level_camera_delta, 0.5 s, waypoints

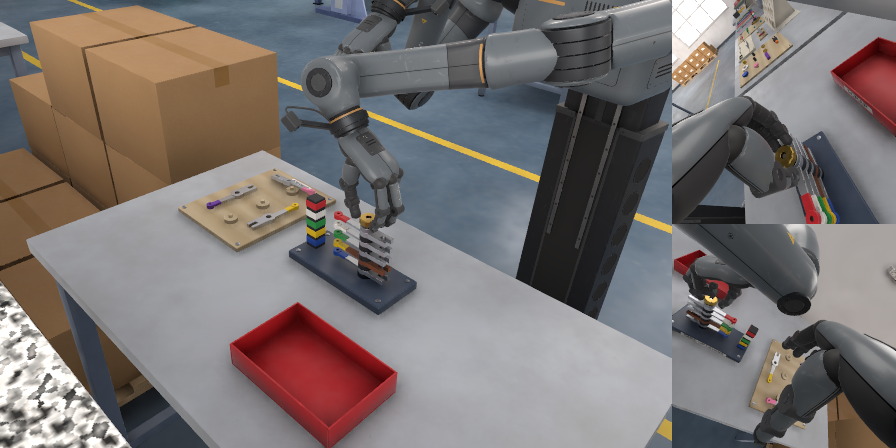R 61 366 1012, 0 100 0, -79 0 -61, 96, tips 17 -13 122, 29 106 123, 6 107 125, -18 107 121. L 59 485 769, -1 100 -1, -74 0 67, 29, tips 16 -23 123, 26 -69 124, 6 -69 124, -14 -42 56. Base. Camera 619, 1 55 84, 100 -2 0

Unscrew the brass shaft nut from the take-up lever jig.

R500500500t500500500 L502500500500621499504t500502500i500498501m500498500r500501505 B500500500
